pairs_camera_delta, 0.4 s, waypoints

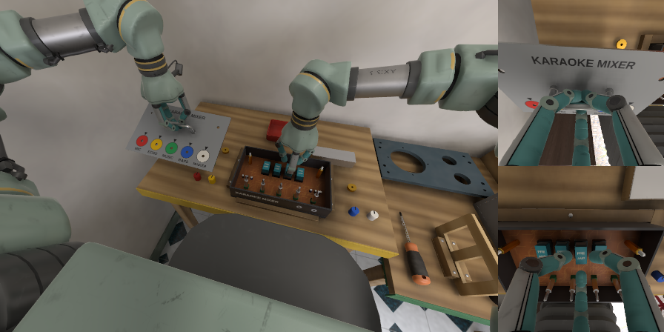R 127 -10 541, 0 61 79, 72 55 -43, 30, tips 0 -24 147, 20 11 146, -20 12 146. L -207 -117 513, 0 61 79, 96 -21 16, 0, tips 0 7 146, 5 -2 146, -6 -3 145. Base. Camera 494, 0 -61 -79

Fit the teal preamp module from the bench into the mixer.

R: position x=+0 y=+4 z=+6 rotation rx=+0.1 ry=+0.0 rz=+0.0 grip=-11 thumb thumb_x=+0 thumb_y=+6 thumb_z=+0 index index_x=-4 index_y=-2 index_z=+0 middle middle_x=+4 middle_y=-3 middle_z=+0 | L: position x=+0 y=-1 z=-1 rotation rx=+0.0 ry=+0.0 rz=+0.0 grip=+10 thumb thumb_x=+0 thumb_y=-16 thumb_z=-10 index index_x=-20 index_y=+11 index_z=-15 middle middle_x=+19 middle_y=+10 middle_z=-14 | base forward=+0 left=+0 turn_left=+0.0
